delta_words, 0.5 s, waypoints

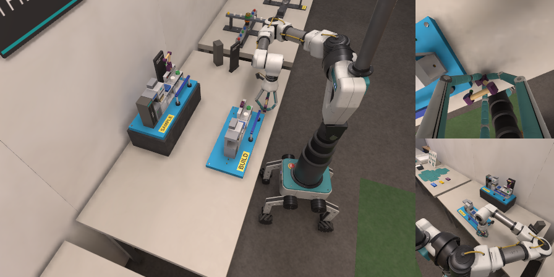R 278 1058 998, 0 100 0, 98 0 22, 14, tips 0 -14 198, 11 6 198, -11 7 198. Base. Camera 1084, -2 80 60, 100 3 0

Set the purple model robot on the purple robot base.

R left 50 up 129 near 25 tipnear 1 cw 1 close 13t500508497i492496497m510491496 B500500500
